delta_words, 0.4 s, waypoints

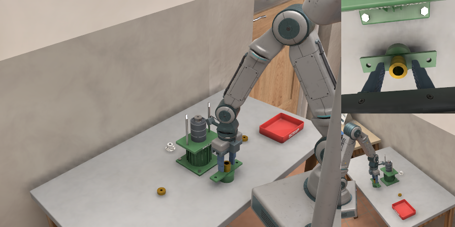R 150 877 1097, 0 100 -1, 75 1 67, 48. Camera 1719, -3 51 86, 100 6 0

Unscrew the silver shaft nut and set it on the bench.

R left 2 up 69 away 3 cw 33 close 6
